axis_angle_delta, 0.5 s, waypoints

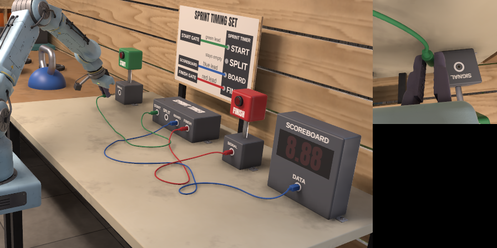R 613 368 62, 44 7 -90, -16 99 0, 13. Base. Camera -237 -1321 552, 57 76 -30, 81 -58 8

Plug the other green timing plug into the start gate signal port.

position: 2.4 2.7 -0.9; rotation: -0.02 -0.01 -1.00 10.1; gripper: 0.0
base: 0.0 0.0 0.0
